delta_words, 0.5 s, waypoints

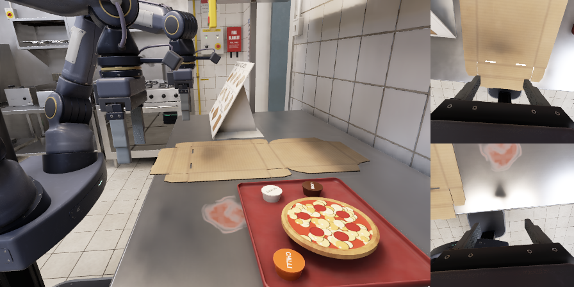R -154 146 415, -1 100 -3, 5 -3 -100, 91. L -86 146 695, -1 100 2, 5 2 -100, 88. Base. Camera 1170, -1 33 94, 100 4 0

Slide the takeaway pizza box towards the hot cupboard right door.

R right 62 down 29 away 111 tipnear 1 close 15 L right 16 down 43 away 64 tipaway 2 close 12 B500500500
